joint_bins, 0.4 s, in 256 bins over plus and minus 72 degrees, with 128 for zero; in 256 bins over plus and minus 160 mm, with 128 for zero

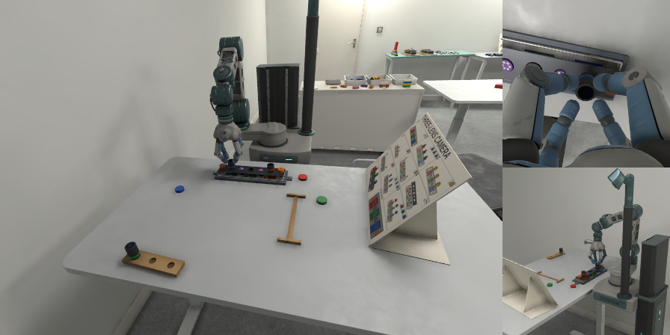R joints 81 -88 -11 134 0 57 131, 328 -135 86, 0 0 -100, -55 -83 0, 34, tips 0 -27 157, 26 0 156, 0 26 157, -27 0 157. Torso joints 578. Base. Camera 1165 189 568, -82 -23 -52, -23 97 -7

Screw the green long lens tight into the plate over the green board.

122 138 136 110 135 132 88 92 128 124 128 132 128 128 128 132 128 124 128 128 128 128 128 128
